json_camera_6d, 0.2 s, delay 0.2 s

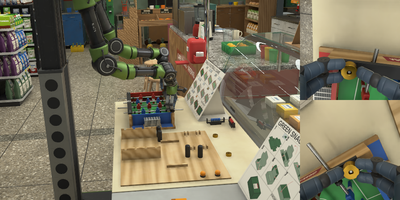R 123 49 2022, 3 96 29, -35 28 -89, 17, tips 0 -18 129, 12 16 130, -12 16 130. L 94 -59 2362, 5 95 32, 12 31 -94, 16, tips 0 18 129, 12 -15 130, -12 -16 130. Base. Camera 1559, -4 -95 -31
{"right": {"position": [0.123, 0.049, 2.022], "rotation": [0.936, 0.079, -0.343, -0.351, 0.283, -0.893], "gripper": 0.017, "thumb": [0.000, -0.018, 0.129], "index": [0.012, 0.016, 0.130], "middle": [-0.012, 0.016, 0.130]}, "left": {"position": [0.094, -0.059, 2.362], "rotation": [0.992, -0.081, 0.098, 0.118, 0.309, -0.944], "gripper": 0.016, "thumb": [0.000, 0.018, 0.129], "index": [0.012, -0.015, 0.130], "middle": [-0.012, -0.016, 0.130]}, "base": [0.000, 0.000, 0.000]}

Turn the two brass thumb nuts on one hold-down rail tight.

{"right": {"position": [0.123, 0.048, 2.022], "rotation": [0.609, 0.215, -0.764, -0.792, 0.214, -0.571], "gripper": 0.015, "thumb": [0.000, -0.018, 0.129], "index": [0.012, 0.016, 0.130], "middle": [-0.012, 0.016, 0.130]}, "left": {"position": [0.092, -0.060, 2.362], "rotation": [0.902, 0.101, -0.421, -0.431, 0.291, -0.854], "gripper": 0.015, "thumb": [0.000, 0.018, 0.129], "index": [0.012, -0.015, 0.130], "middle": [-0.012, -0.017, 0.130]}, "base": [0.000, 0.000, 0.000]}
